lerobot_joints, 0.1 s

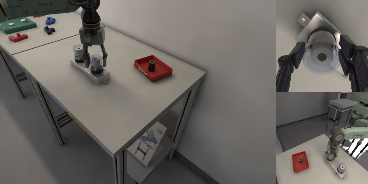R joints -80 109 89 85 -109 -92 -68, 682 324 931, 0 0 -100, -88 48 0, 58. Torso joints 614. Base. Camera 534 -311 1326, 37 65 -66, 89 -46 5
{"j1.pos": -79.7, "j2.pos": 109.2, "j3.pos": 89.2, "j4.pos": 85.4, "j5.pos": -108.8, "j6.pos": -92.3, "j7.pos": -67.6, "grip.pos": 49, "t1.pos": 613.7, "forward.pos": 0.0, "left.pos": 0.0, "turn_left.pos": 0.0}

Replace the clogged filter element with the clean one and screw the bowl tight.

{"j1.pos": -80.0, "j2.pos": 109.2, "j3.pos": 89.1, "j4.pos": 85.5, "j5.pos": -109.0, "j6.pos": -92.0, "j7.pos": -71.0, "grip.pos": 49, "t1.pos": 613.7, "forward.pos": -0.1, "left.pos": -0.2, "turn_left.pos": 0.0}
